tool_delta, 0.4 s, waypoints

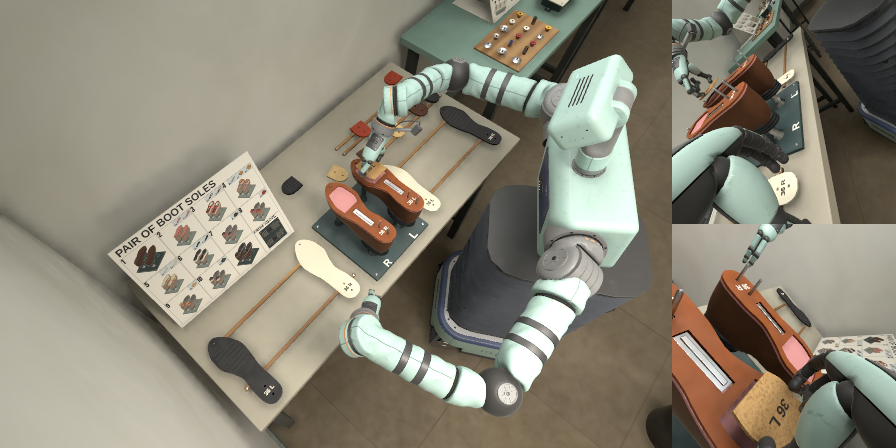R 93 967 697, 0 100 2, -64 1 -77, 33, tips 13 8 93, 13 70 92, 6 38 53. L 80 1024 293, 0 100 0, -22 0 -98, 63, tips 13 -1 105, 18 -77 105, 3 -77 105. Base. Camera 1158, 0 88 47, 100 1 0

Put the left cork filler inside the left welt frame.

R500500506501500501484t500508499i501493498m500499501 L500499500500500500501t500501500i500500500m500500500 B500500500
